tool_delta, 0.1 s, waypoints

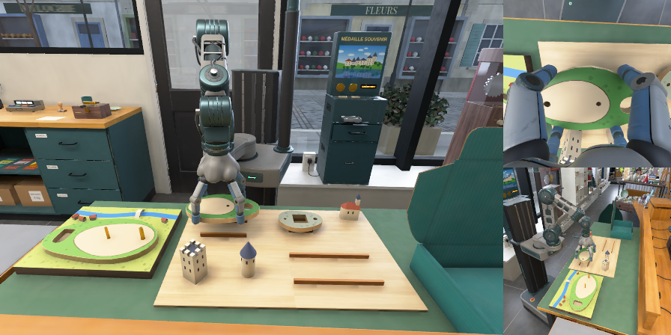R -82 385 586, 0 100 0, 71 0 -70, 141, tips 0 -81 159, 81 0 159, 0 80 159, -81 0 159. Base. Camera 476, 0 42 91, 100 -1 0

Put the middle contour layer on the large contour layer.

R489488485500500500485t500526503i456500501m500456500r543500501 B500500500
